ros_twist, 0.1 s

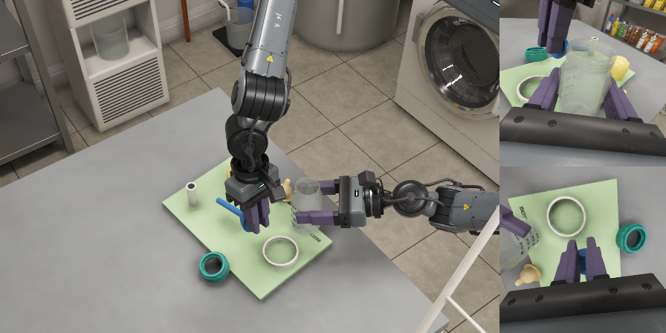R 606 19 894, 3 19 -98, 99 14 6, 14. L 499 25 882, 75 -64 -17, -65 -76 0, 62. Camera 1011 632 1891, -36 -56 -75, -83 56 -3

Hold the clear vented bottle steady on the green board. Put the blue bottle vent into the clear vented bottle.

right_twist: {linear: {x: -0.043, y: 0.007, z: 0.141}, angular: {x: 0.60, y: -0.16, z: -0.36}}
right_gripper: {position: 0.000}
left_twist: {linear: {x: 0.000, y: 0.000, z: 0.000}, angular: {x: 0.00, y: 0.00, z: 0.00}}
left_gripper: {position: 0.052}
